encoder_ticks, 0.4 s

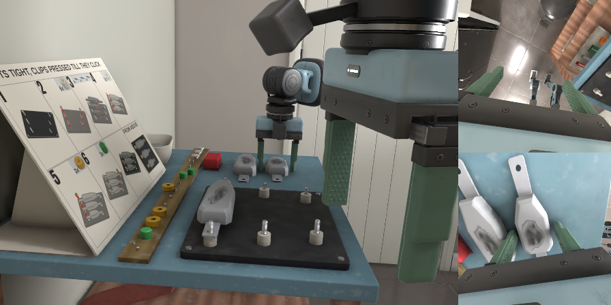R joints 128 97 -90 123 91 -92 -51, 363 -482 15, 0 0 -100, -97 24 0, 68. L joints 146 43 -86 103 109 -104 63, 492 207 182, 0 0 -100, 0 -100 0, 110. Torso joints 275. Base. Camera 640 464 303, -16 -95 -25, -99 15 3
3505,3157,1021,3444,3084,997,1469,68,3707,2537,1073,3217,3291,863,2763,110,275,0,0,2048

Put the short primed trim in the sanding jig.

3506,3157,1022,3444,3085,995,1469,14,3707,2537,1073,3217,3291,863,2763,110,275,0,0,2048
